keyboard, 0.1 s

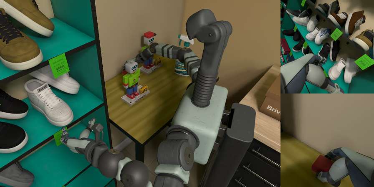R -79 919 1271, -34 87 -36, -73 0 68, 44, tips 13 12 105, 20 68 105, 6 68 105, -9 35 48. L -190 549 466, -16 12 98, 94 -30 19, 81, tips 13 10 103, 18 -89 104, 3 -89 105, -11 -90 102. Base. Camera 986, 1 66 75, 100 -1 0

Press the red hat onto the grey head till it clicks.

R> d1 r23 s5 x14
